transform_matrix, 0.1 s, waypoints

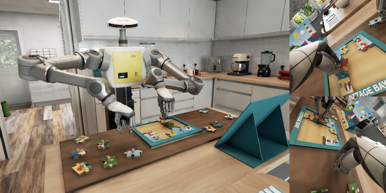R 583 -216 79, 0 -1 -100, 52 85 -1, 11, tips 15 32 135, 17 69 136, 7 47 80, -10 43 71. L 524 36 87, 2 1 -100, -100 -3 -2, 1, tips 16 -38 135, 17 -62 136, 7 -48 73, -11 -45 65. Base. Camera 1256 -472 412, -86 45 -24, 47 88 -3
right matrix: -0.853 0.522 -0.004 0.583 0.522 0.853 -0.008 -0.216 -0.001 -0.009 -1.000 0.079; gripper: 0.011; thumb: 0.015 0.032 0.135; index: 0.017 0.069 0.136; middle: 0.007 0.047 0.080; ring: -0.010 0.043 0.071
left matrix: 0.029 -0.999 0.023 0.524 -1.000 -0.029 0.008 0.036 -0.007 -0.023 -1.000 0.087; gripper: 0.001; thumb: 0.016 -0.038 0.135; index: 0.017 -0.062 0.136; middle: 0.007 -0.048 0.073; ring: -0.011 -0.045 0.065
base: 0.000 0.000 0.000

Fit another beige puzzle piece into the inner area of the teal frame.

right matrix: -0.979 0.204 0.001 0.627 0.204 0.979 -0.005 -0.323 -0.002 -0.005 -1.000 0.073; thumb: 0.015 0.031 0.135
left matrix: 0.363 -0.931 0.034 0.526 -0.932 -0.362 0.018 0.008 -0.004 -0.038 -0.999 0.071; gripper: 0.000; thumb: 0.016 -0.042 0.133; index: 0.018 -0.056 0.135; middle: 0.007 -0.047 0.072
